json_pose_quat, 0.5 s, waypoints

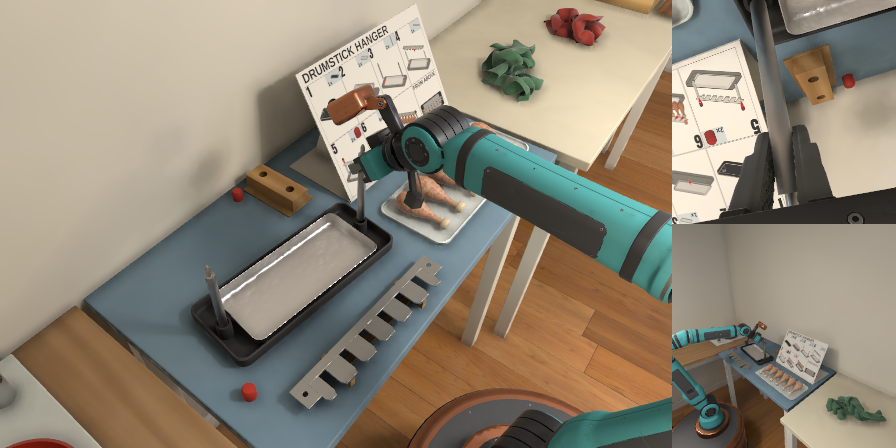R 575 -24 185, 72 -4 -69, 5 100 0, 15. Camera 55 539 838, 49 -47 -73, -69 -72 0
{"arm": {"position": [0.575, -0.024, 0.185], "rotation": [0.394, 0.021, 0.919, -0.011], "gripper": 0.015}}

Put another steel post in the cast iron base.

{"arm": {"position": [0.576, -0.024, 0.155], "gripper": 0.000}}
